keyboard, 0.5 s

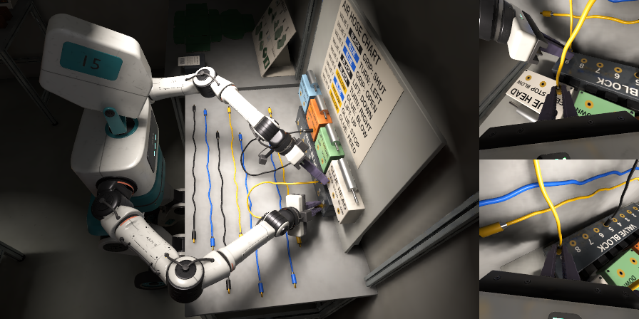R 277 970 483, 66 57 50, -6 -62 78, 13. L 275 839 518, 74 60 -32, -8 54 83, 13. Base. Camera 1037, 0 82 58, 100 0 0

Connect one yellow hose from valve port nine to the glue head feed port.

R> d4 z13 L> d4 z12 B -1 0 0.0
